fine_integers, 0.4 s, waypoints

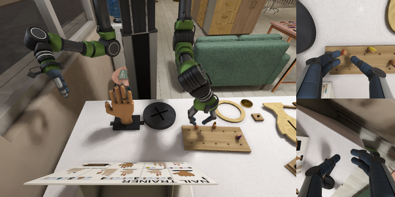R 353 -450 173, 20 7 -98, -92 -33 -21, 25, tips 0 -22 146, 12 21 147, -12 21 147. L 602 109 68, 1 0 -100, 42 91 0, 24, tips 0 21 145, 12 -20 146, -12 -20 146. Camera 920 -194 584, -70 16 -69, 26 97 -3
35283,-45010,17267,-24234,17116,-1801,2547,0,-2186,14574,1151,2071,14651,-1152,2071,14651,60166,10880,6834,6728,30622,20,2389,0,2098,14529,1151,-2022,14604,-1151,-1979,14640

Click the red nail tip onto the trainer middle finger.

35288,-45015,17270,-24237,17117,-1805,2568,0,-2170,14591,1152,2062,14668,-1152,2062,14668,60165,10757,3485,6322,30809,16,2342,0,2081,14510,1151,-2012,14609,-1151,-2021,14648
